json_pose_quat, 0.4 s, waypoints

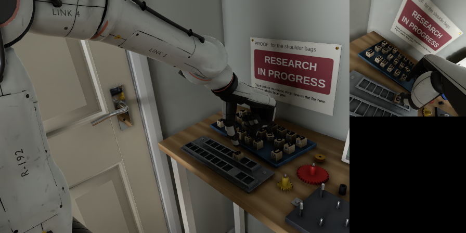R 566 -196 73, -1 1 -100, 80 -60 -1, 23, tips 21 35 176, 22 98 178, 9 62 105, -14 57 93, -30 55 84. Camera -93 -308 494, 80 39 -45, 36 -92 -15
{"arm": {"position": [0.566, -0.196, 0.073], "rotation": [0.005, -0.896, -0.445, 0.003], "gripper": 0.023, "thumb": [0.021, 0.035, 0.176], "index": [0.022, 0.098, 0.178], "middle": [0.009, 0.062, 0.105], "ring": [-0.014, 0.057, 0.093], "little": [-0.030, 0.055, 0.084]}}

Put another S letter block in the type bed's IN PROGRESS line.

{"arm": {"position": [0.610, -0.224, 0.063], "rotation": [0.002, -0.912, -0.410, 0.005], "gripper": 0.024, "thumb": [0.021, 0.035, 0.177], "middle": [0.009, 0.061, 0.106], "ring": [-0.014, 0.057, 0.094]}}
